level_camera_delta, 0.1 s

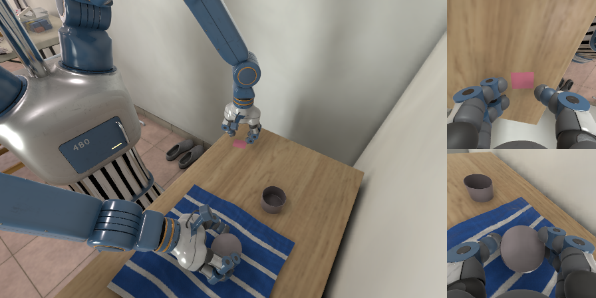R 0 477 169, 82 57 6, 18 -16 -97, 53, tips 0 -39 116, 15 31 116, -15 43 117. L 56 485 526, 0 100 0, -96 0 29, 36, tips 0 30 115, 15 -28 117, -15 -29 117. Camera 538, 0 73 68, 100 0 0

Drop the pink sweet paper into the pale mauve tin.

R500500500500500500485t500507498i500500500m501488498 L500507500500500500501t500501500i500500499m500501500
